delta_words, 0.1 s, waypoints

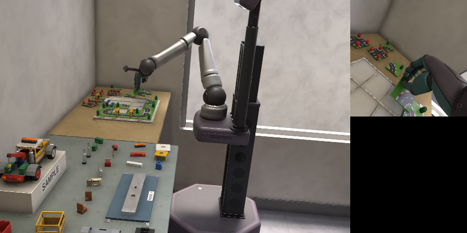R -175 539 1933, -12 94 32, -18 -34 92, 8, tips 15 35 124, 24 58 125, 7 58 125, -10 41 61, -22 40 55. Base. Camera 623, 2 34 94, 100 -6 0

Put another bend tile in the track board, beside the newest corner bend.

R left 1 near 3 tipaway 0 close 8t500504499i500500500m500499499r500500500l501499501 B500500500
